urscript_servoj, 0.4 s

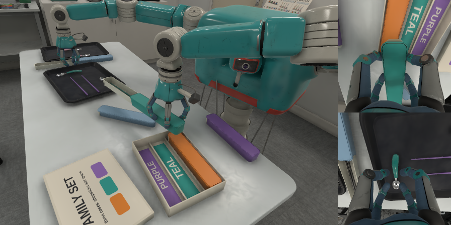R joints 69 82 -71 47 101 -84 -55, 478 -674 60, 0 0 -100, 82 58 0, 34, tips 0 -24 123, 24 0 123, 0 24 123, -24 0 123. L joints 111 25 -92 79 -69 76 117, 473 -9 100, 0 -1 -100, 72 70 -1, 56, tips 0 34 122, 35 0 122, 0 -35 123, -35 0 122. Torso joints 298. Base. Camera 825 326 455, -60 -56 -57, -71 70 6
servoj([1.2110, 1.4290, -1.2328, 0.8241, 1.7669, -1.4742, -0.9552]) # right
rq_move(186) # right
set_thumb([0.000, -0.024, 0.123]) # right
set_index([0.024, 0.000, 0.123]) # right
set_middle([0.000, 0.024, 0.123]) # right
set_ring([-0.024, 0.000, 0.123]) # right
servoj([1.9445, 0.4388, -1.6066, 1.3871, -1.2100, 1.3329, 2.0429]) # left
rq_move(141) # left
set_thumb([0.000, 0.034, 0.122]) # left
set_index([0.035, 0.000, 0.122]) # left
set_middle([0.000, -0.035, 0.123]) # left
set_ring([-0.035, 0.000, 0.122]) # left
set_torso([0.298])
set_base([0.000, 0.000, 0.0000])

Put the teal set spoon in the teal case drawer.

servoj([1.1294, 1.4139, -1.2216, 0.8562, 1.7769, -1.3929, -0.9939]) # right
servoj([1.9435, 0.4407, -1.6056, 1.3884, -1.2100, 1.3308, 2.0422]) # left
rq_move(171) # left
set_thumb([0.000, 0.008, 0.110]) # left
set_index([-0.002, 0.002, 0.104]) # left
set_middle([0.003, 0.002, 0.106]) # left
set_ring([0.002, 0.002, 0.103]) # left
set_base([0.000, 0.000, -0.0002])
